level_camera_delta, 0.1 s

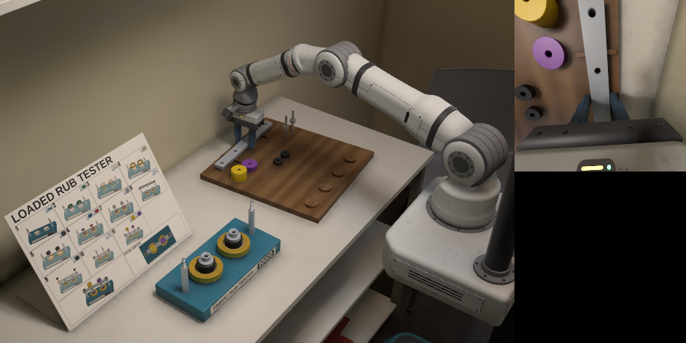R -29 1166 1771, 0 100 1, -86 -1 52, 36. Base. Camera 1203, 0 58 81, 100 -1 0

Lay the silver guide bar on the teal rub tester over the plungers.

R500500500500500500485 B500500500
